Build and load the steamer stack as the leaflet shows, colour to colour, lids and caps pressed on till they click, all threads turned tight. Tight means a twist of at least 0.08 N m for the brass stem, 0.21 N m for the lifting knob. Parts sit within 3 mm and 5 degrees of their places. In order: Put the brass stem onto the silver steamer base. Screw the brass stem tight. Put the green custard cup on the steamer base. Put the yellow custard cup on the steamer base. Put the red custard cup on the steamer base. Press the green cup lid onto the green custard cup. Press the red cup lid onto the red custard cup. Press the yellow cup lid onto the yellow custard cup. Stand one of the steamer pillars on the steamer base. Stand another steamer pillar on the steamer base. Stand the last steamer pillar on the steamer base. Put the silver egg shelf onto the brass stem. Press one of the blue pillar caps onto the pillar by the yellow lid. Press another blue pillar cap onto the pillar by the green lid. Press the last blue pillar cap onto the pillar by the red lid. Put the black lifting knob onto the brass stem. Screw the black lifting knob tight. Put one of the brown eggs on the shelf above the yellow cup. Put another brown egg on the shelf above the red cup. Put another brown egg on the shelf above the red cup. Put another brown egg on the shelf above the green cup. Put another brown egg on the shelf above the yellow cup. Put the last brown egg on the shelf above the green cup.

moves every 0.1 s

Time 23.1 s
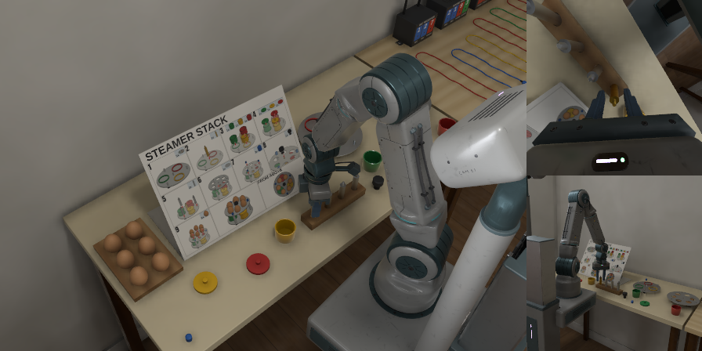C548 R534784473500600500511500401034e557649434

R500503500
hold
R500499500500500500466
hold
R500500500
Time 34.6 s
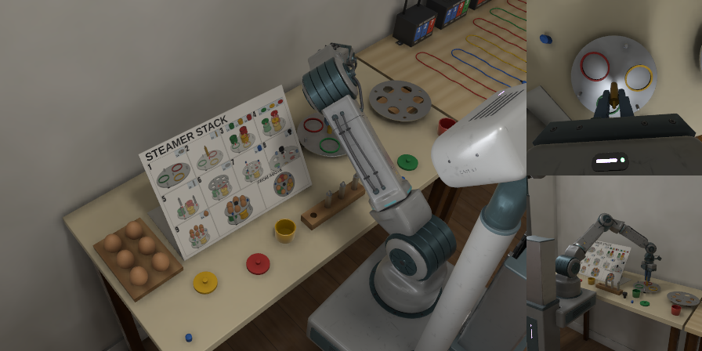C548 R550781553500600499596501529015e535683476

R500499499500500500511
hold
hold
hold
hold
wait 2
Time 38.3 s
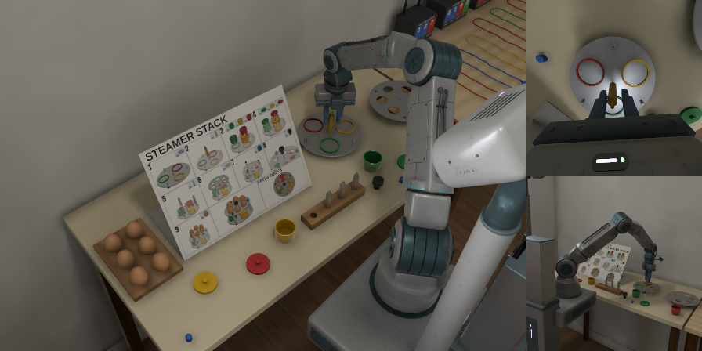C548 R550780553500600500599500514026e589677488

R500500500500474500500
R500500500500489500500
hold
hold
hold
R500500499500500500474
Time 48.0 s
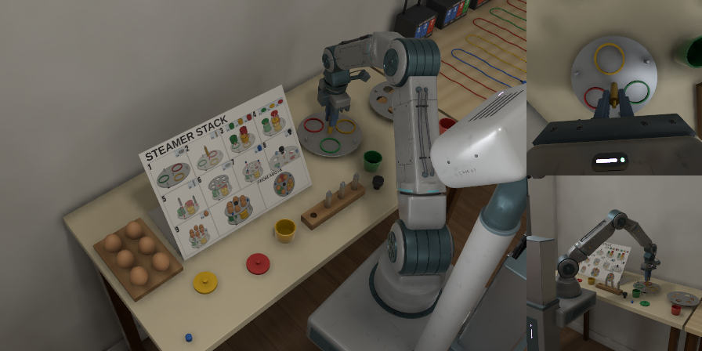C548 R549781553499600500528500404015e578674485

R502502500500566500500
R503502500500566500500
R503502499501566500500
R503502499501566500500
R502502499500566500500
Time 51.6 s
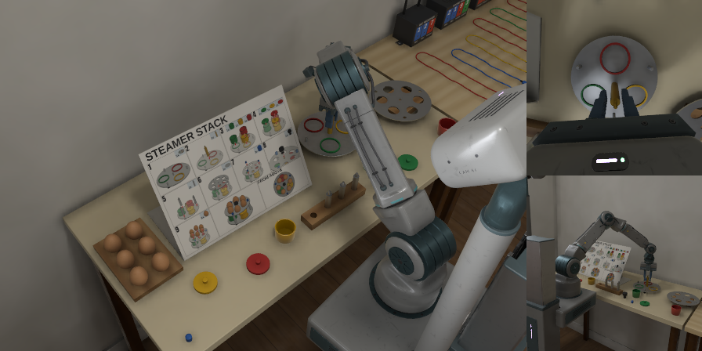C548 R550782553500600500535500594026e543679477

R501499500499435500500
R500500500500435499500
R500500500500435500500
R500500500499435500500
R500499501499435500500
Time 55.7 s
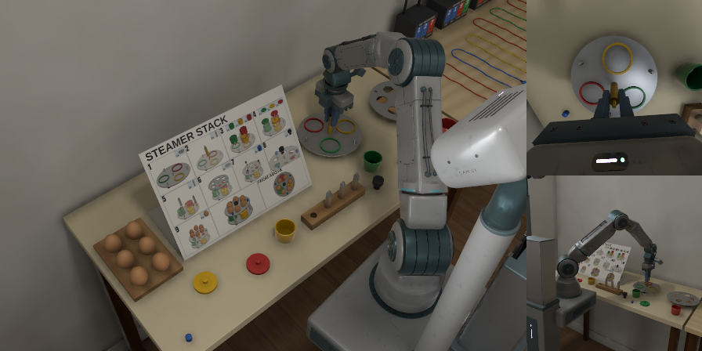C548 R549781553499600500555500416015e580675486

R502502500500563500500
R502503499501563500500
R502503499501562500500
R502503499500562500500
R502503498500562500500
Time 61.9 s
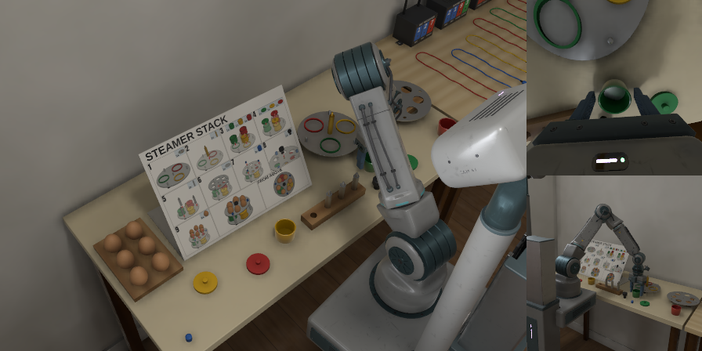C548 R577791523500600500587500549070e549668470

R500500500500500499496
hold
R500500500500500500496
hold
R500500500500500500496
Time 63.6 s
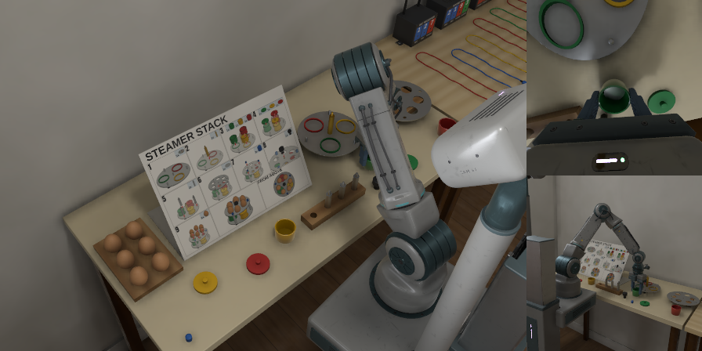C548 R577788523500600500587500549052e548667468

R475481515
R465483520
R458486523
R456489524
R459494523
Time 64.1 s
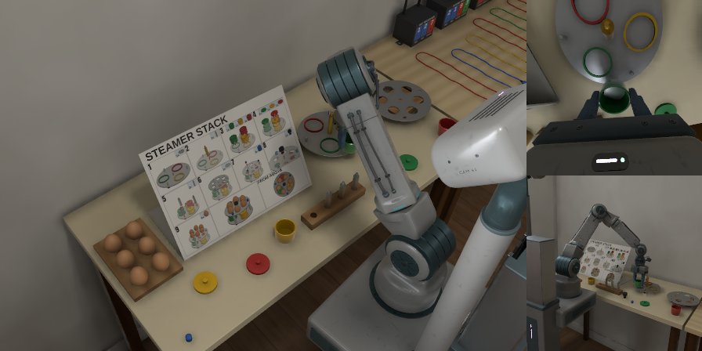C548 R560780533500600500587500549052e540670465

R464499521
R475505515
R485509508
R494507503
hold
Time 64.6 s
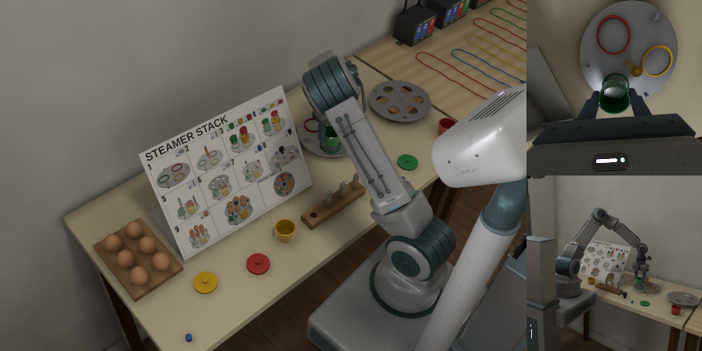C548 R548783539500600500587500549052e535675467

hold
R501500500
hold
R501502500
R502505501
R502508501
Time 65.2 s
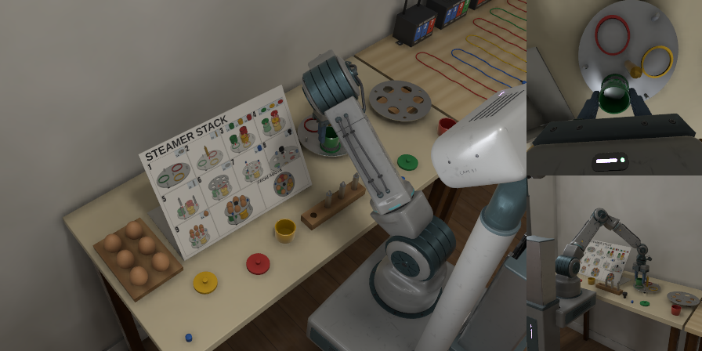C548 R549784540500600500587500549052e535676468

R502509501
R501508500
R500508500
R500506500
hold
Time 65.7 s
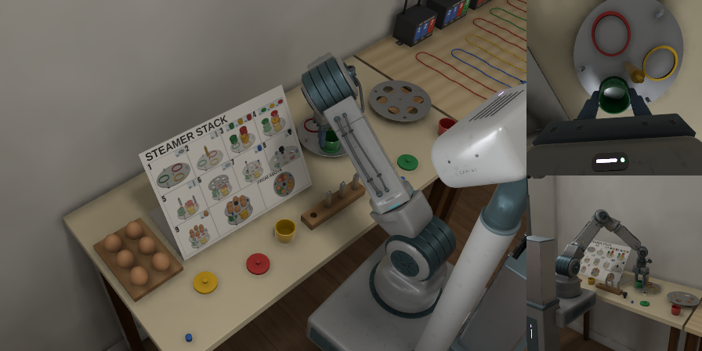C548 R549788540500600500587500549052e534678470

R500501500
hold
hold
R500501500500500500515
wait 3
R500498500
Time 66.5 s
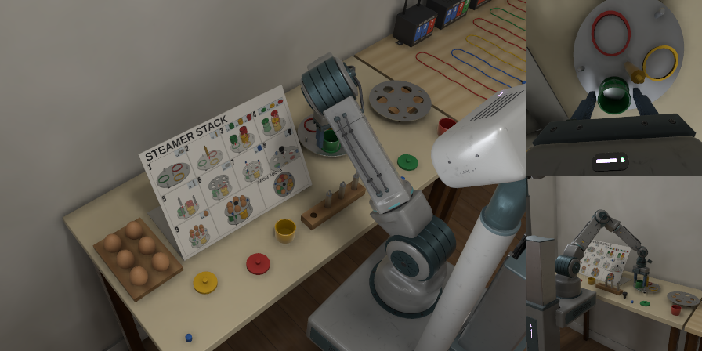C548 R549788540500600500587500549067e534678470

R500494500
R500489500
R500486500
R503484495500498500500
R508482487500494500500
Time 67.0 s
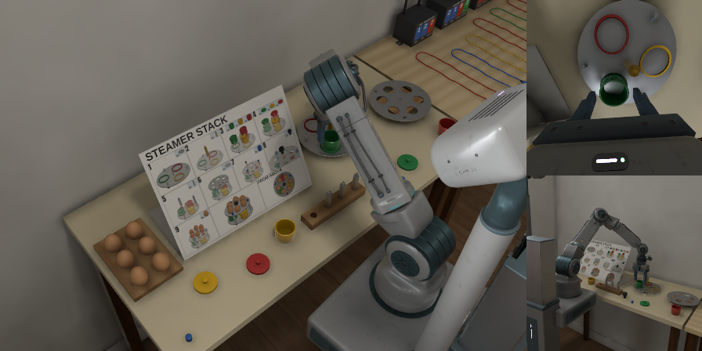C548 R550782539500600500586500551067e535675467

R514484474500490500500
R517490461500488500500
R511496451499486500503
R500498446499485500500
R489498446500485500500
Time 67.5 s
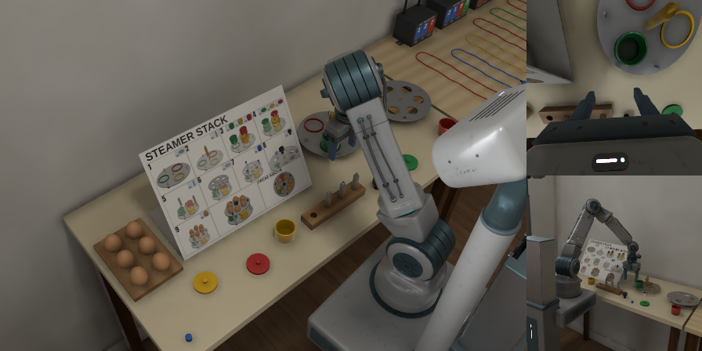C548 R554778517500600500572500569070e543662454

R481498448500485500500
R475498451499486500500
R470498453499486500500
R467498454500487500500
R466498455500487500500
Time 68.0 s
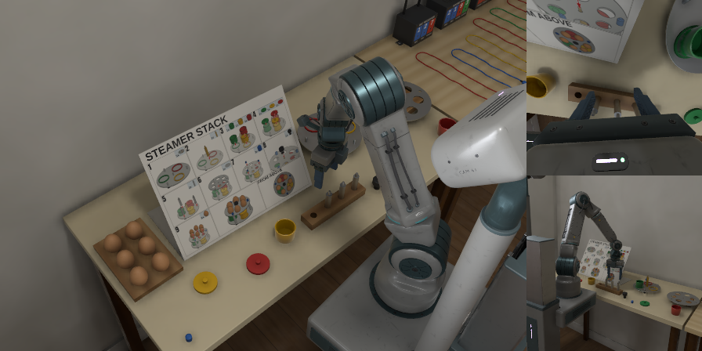C548 R541777493500600501554499584070e548653436

R465498457499488500500
R465498457499488500500
R464498457500487500500
R464500456500486500500
R466503459499487500500
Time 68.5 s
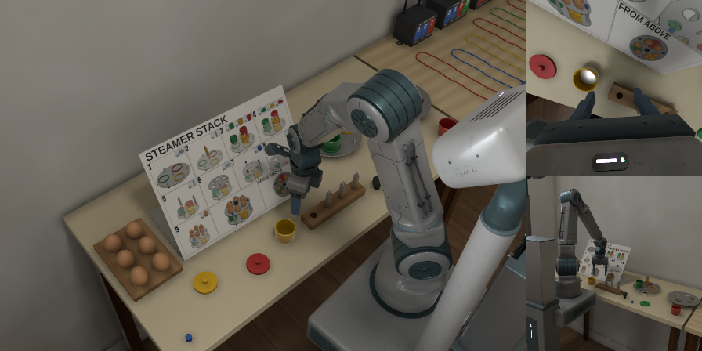C548 R523776471500600501533499594070e551649423

R469507462499488500500
R476510471500489500500
R485513481500491501500
R493511491499494501500
R498506497
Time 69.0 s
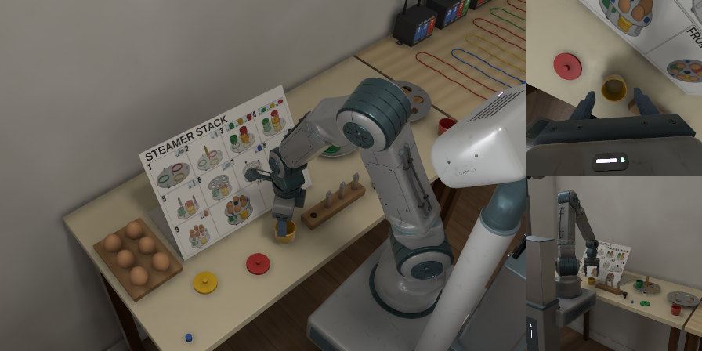C548 R515781460500600500518500598070e547651419

R499501500500500500500
R500500500
hold
R501501500
R502507500
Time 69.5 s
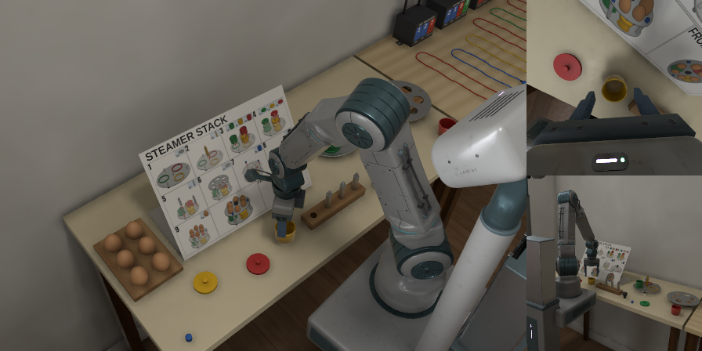C548 R515782460500600500519500598070e546651419

R502514501
R502518501
R501518501
R501516500
R500513500
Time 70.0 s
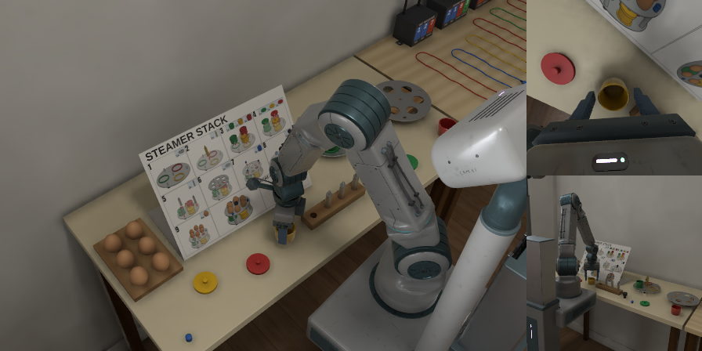C548 R516790460500600500519500598070e540654423

hold
R500502500
hold
R500500500500500500496
hold
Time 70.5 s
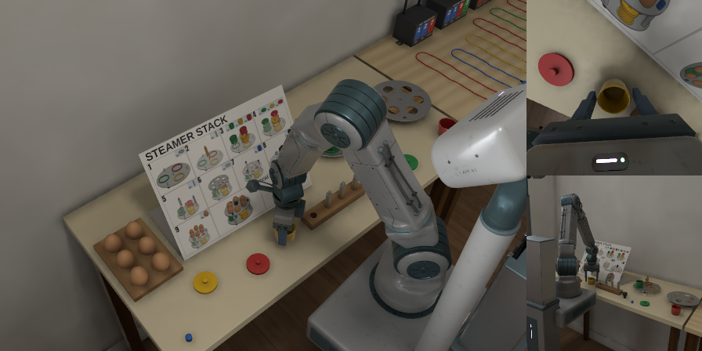C548 R516791460500600500519500598066e538655424

R500500500500500500496
hold
R500500500500500500496
hold
R500500500500500500496
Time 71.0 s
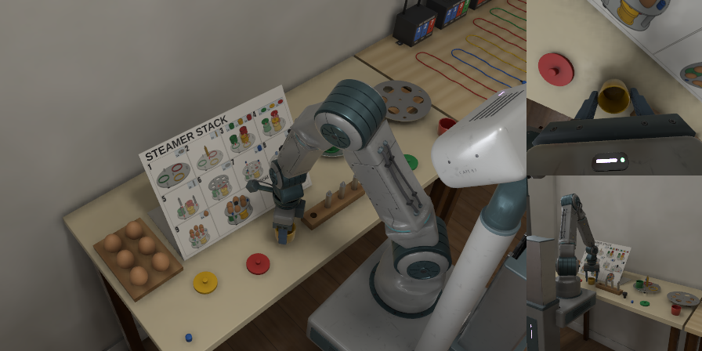C548 R516791460500600500519500598054e538655424

hold
R500500500500500500496
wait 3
R500496500500500500506
R500490500
R501480502
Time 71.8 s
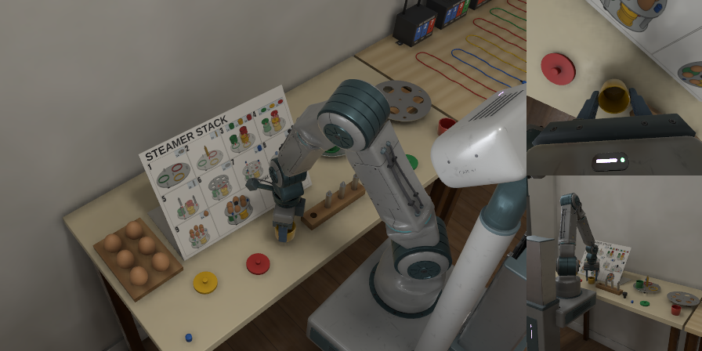C548 R516789460500600500519500598054e539655423

R503471506
R508461515
R513457526
R519460537
R522467545
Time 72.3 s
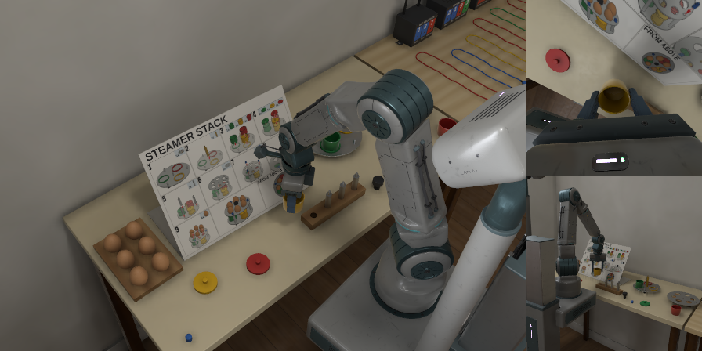C548 R521770472500600500519500598054e555648421

R524475550
R525480552
R526485553
R526487553
R527488554
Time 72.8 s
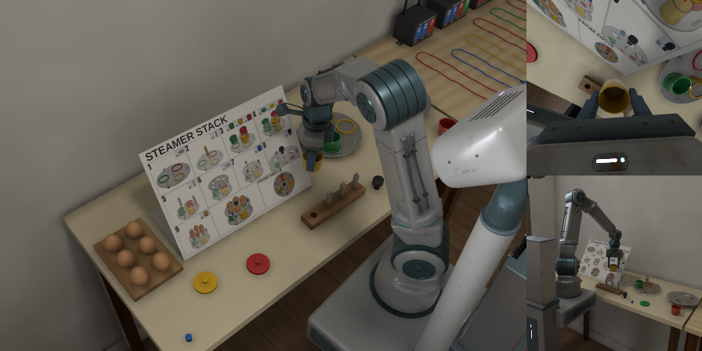C548 R533761498500600500519500598054e555649430

R527489554
R526489554
R526489554
R526488554
R526489553500500499500
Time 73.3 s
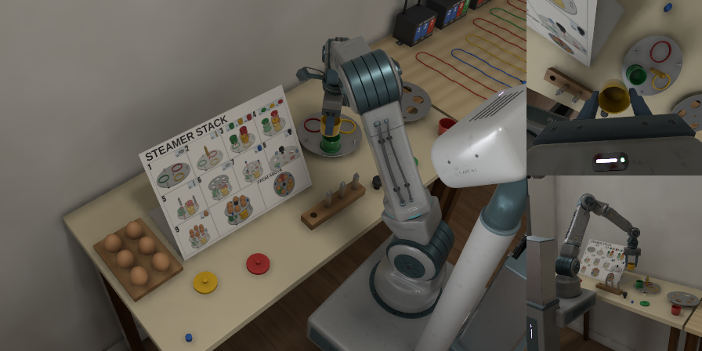C548 R546755525499600500519501598054e549655446

R526493553
R526498554
R526508553
R524518550
R520533542
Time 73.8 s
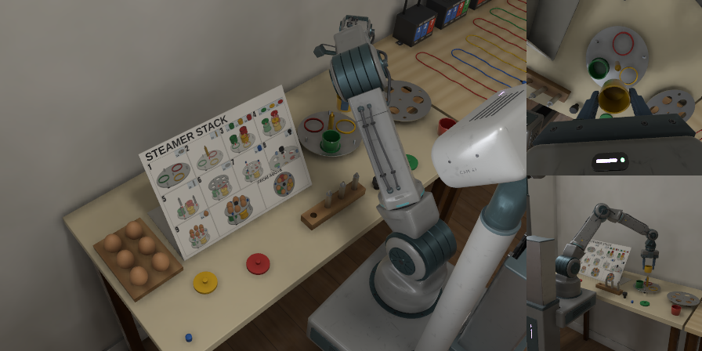C548 R558759552500600499519501598054e547668468

R516544533
R510550522
R505548513
R502539505
R501528501501499500500
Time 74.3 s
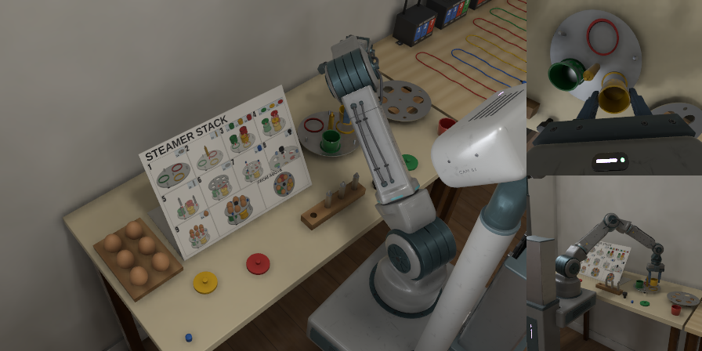C548 R562781560500600499519501598054e547682483

R500514500
hold
hold
hold
hold
R500504500
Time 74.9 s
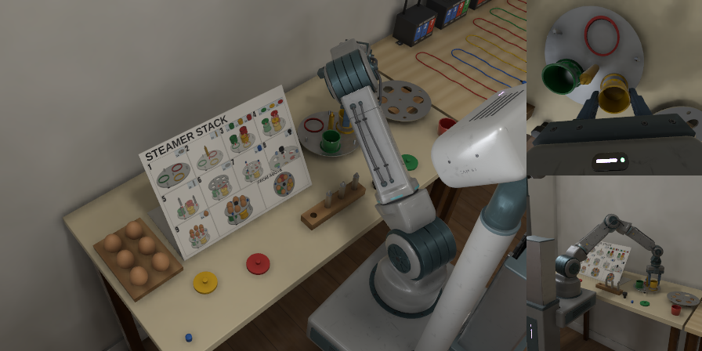C548 R562783560500600500518500598054e547683484

R499509501
R499511501
R499509501
hold
R500502499
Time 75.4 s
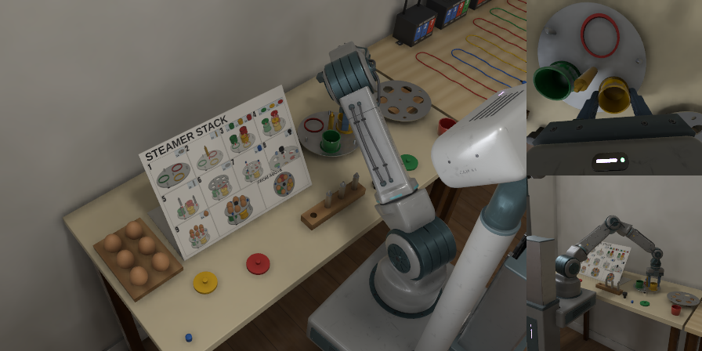C548 R562787560500600500518500598054e547685485

hold
hold
R500500500500500500514
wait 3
R500498500
R500494500
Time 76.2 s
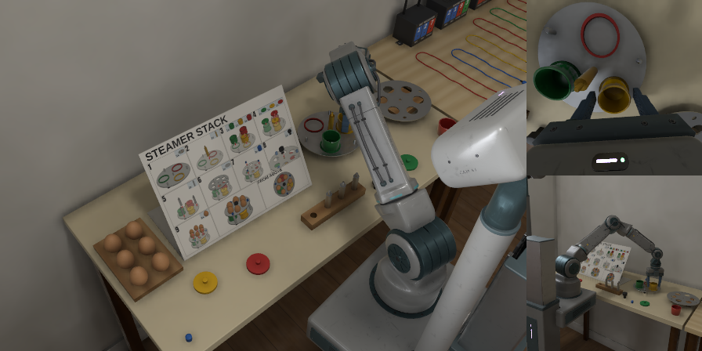C548 R562787560500600500518500598068e547685485

R500489500
R500486500
R506484499
R518482499
R534484498
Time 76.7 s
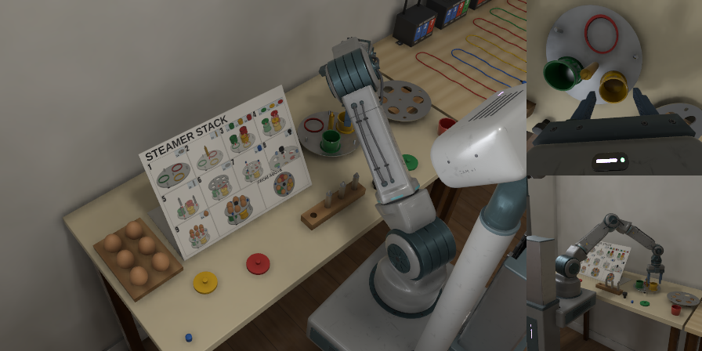C548 R564781560500600500518500598068e549681483

R547489498
R555495498499500500503
R558497498
R559497498
R559497497
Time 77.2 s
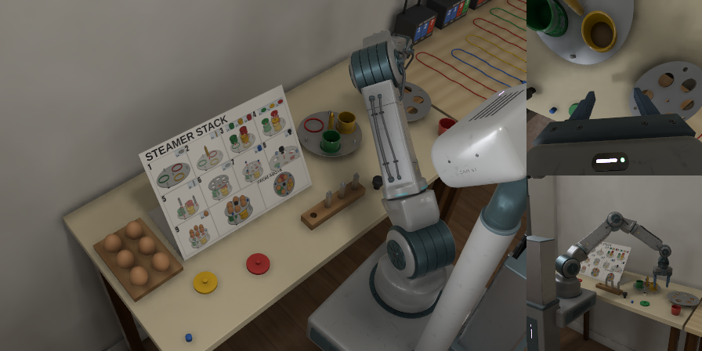C548 R591777560500600500518501598071e562679487

R559497497
R559498497
R558498497
R558499497
R556502498500500499500e528511510
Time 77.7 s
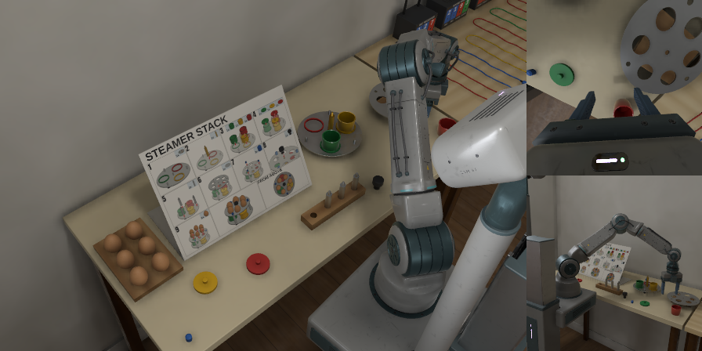C548 R620776559499600500518500598071e577681491

R552506498e526514511
R540510498
R527513499
R513512499
hold
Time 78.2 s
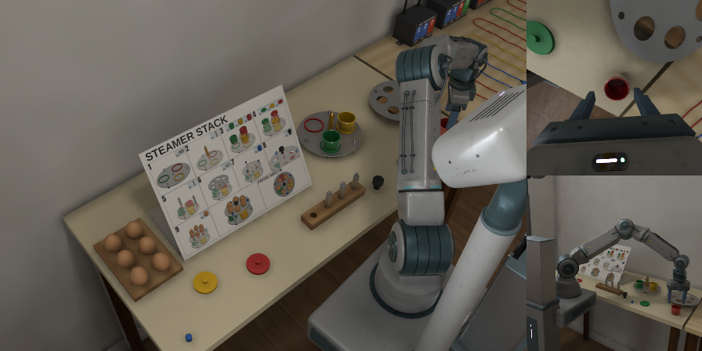C548 R638781558500600500518500598071e587687496

R500501500
hold
hold
R500507502
R501514504
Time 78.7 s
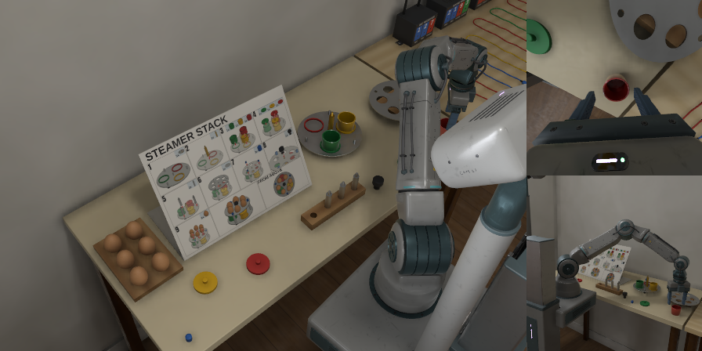C548 R638783558500600500518500598071e587687496

R501520504
R501520502
R500517500
R500513500
R500507500
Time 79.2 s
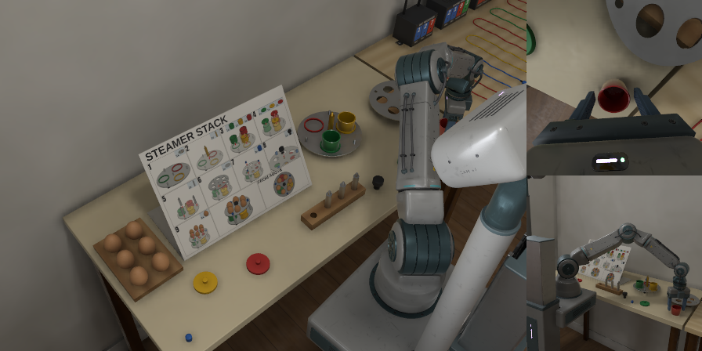C548 R638791559500600500518500598071e588692499

hold
hold
R500500500500500500496
hold
R500500500500500500496
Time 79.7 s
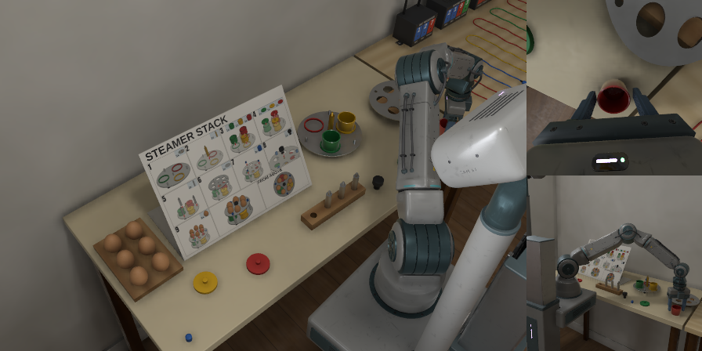C548 R638791559500600500518500598063e588692499

hold
R500500500500500500496
hold
R500500500500500500496
hold
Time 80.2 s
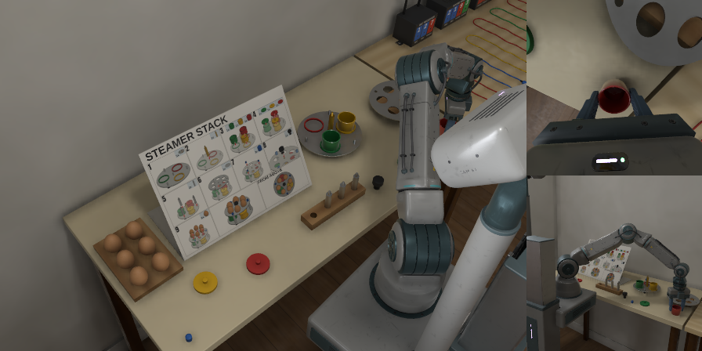C548 R638791559500600500518500598054e588692499

R500500500500500500496
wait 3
R500496500500500500506
R499491500
R494483501
R486478502
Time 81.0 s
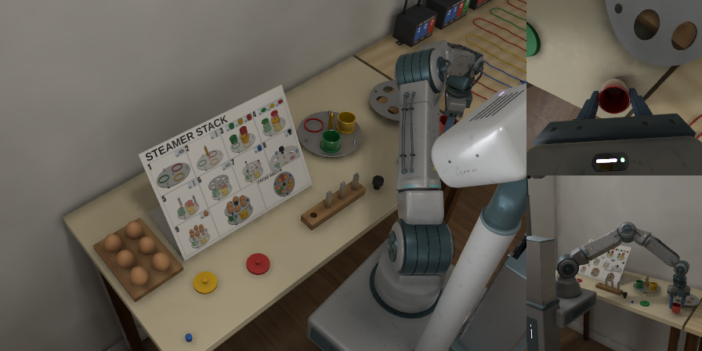C548 R637787560500600500518500598054e588691498

R471476504
R458478505500500500500
R449482508
R446486508
R445490508
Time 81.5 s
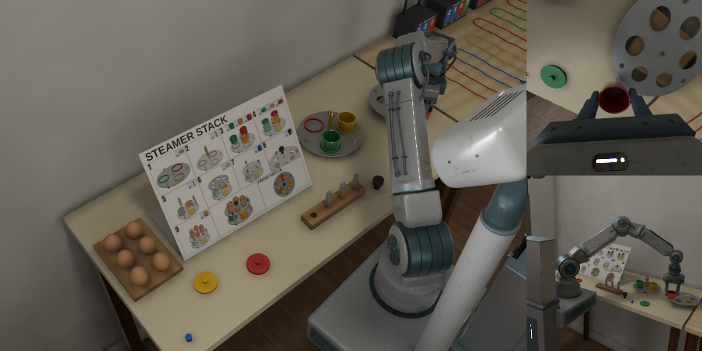C548 R615778563500600500518500598054e576684493

R445491508
R445491508
R445491509
R445490509
R445490508
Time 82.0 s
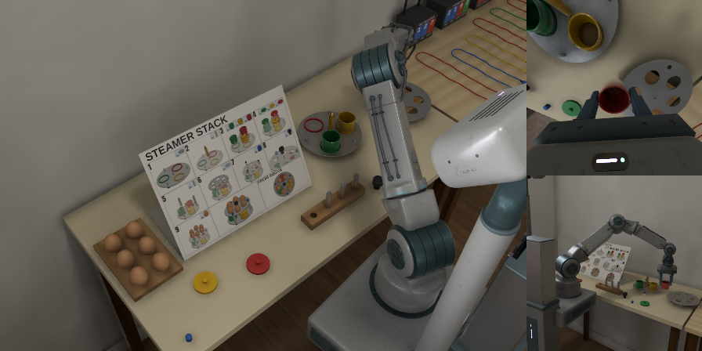C548 R587773566500600499518500598054e562682489

R445491507
R445491506
R444491505
R444491503501500501500
R444491499
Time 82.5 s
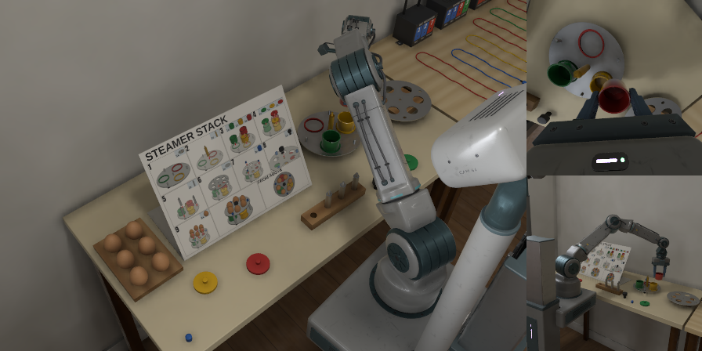C548 R559769568500600500518500598054e550684486

R446492495
R450500488
R457511482
R471526484e479505491
R484535490
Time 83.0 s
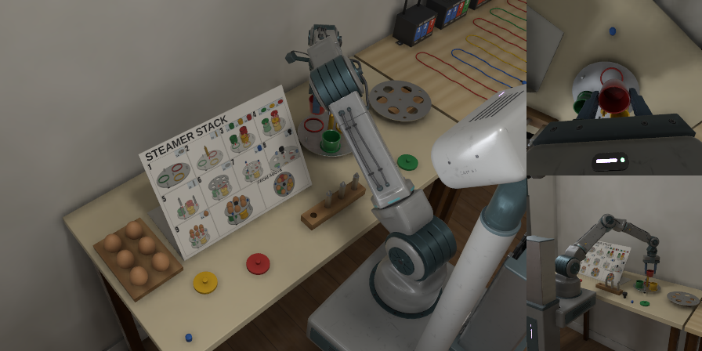C548 R539774562500600500518500598054e539684480

R494535496
R498524499
R500511500
hold
R500501500
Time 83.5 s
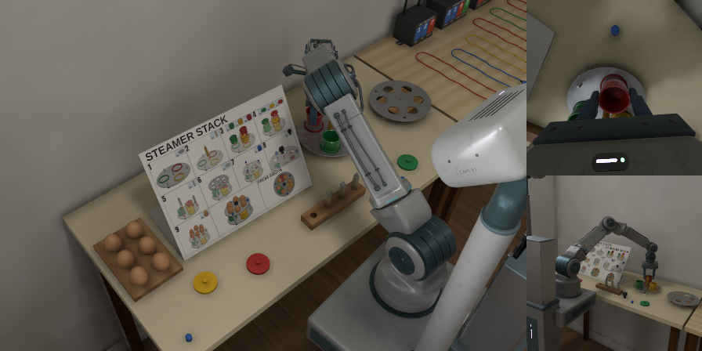C548 R538783561500600500518500598054e537688481

hold
hold
R500504499
R501509499
R500512499
R500510500
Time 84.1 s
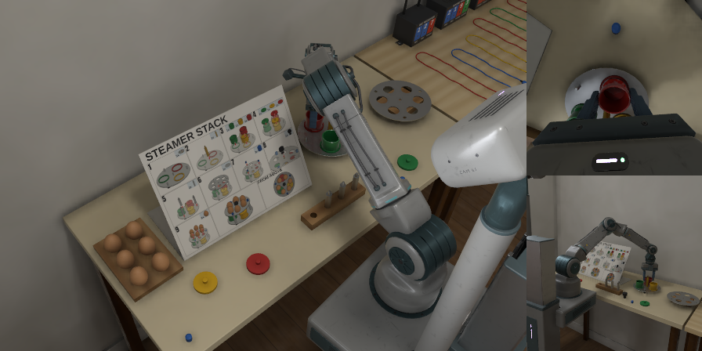C548 R538787561500600500518500598054e536689482

R500506500
hold
hold
R500501500500500499514
hold
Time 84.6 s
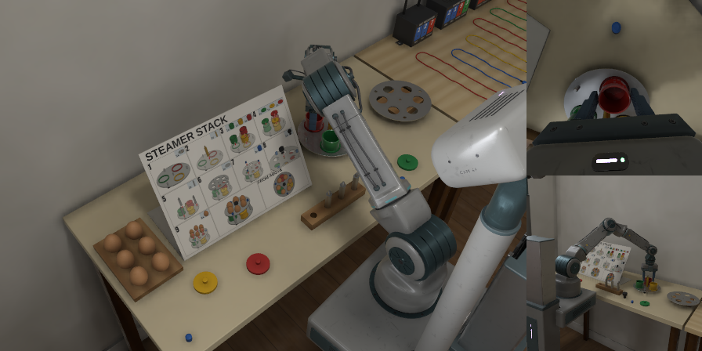C548 R538788561500600500518500598068e536690482

hold
hold
R500497500
R500494500
R500489500
R500486500
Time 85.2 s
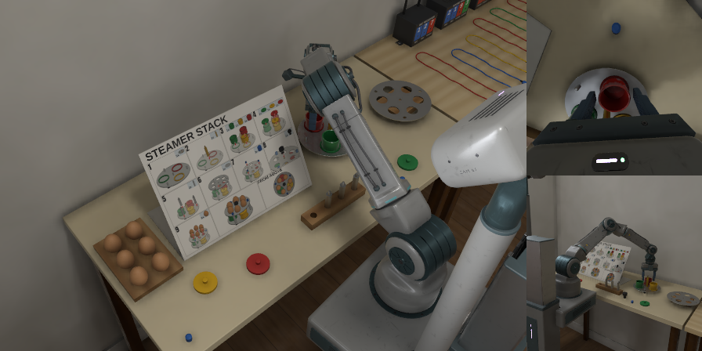C548 R538786561501600500518500598068e536689482

R505482498
R513478493
R527479486
R540484479
R550493475500500500496
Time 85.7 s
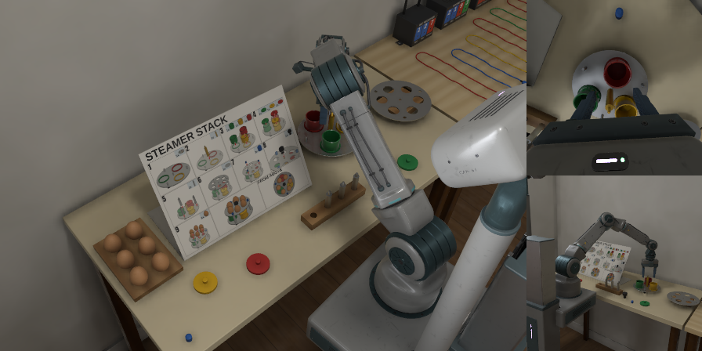C548 R547776556500600500518500598068e540680477

R553498473
R552501472
R552502472499500500496
R553503472
R553503473500501500496
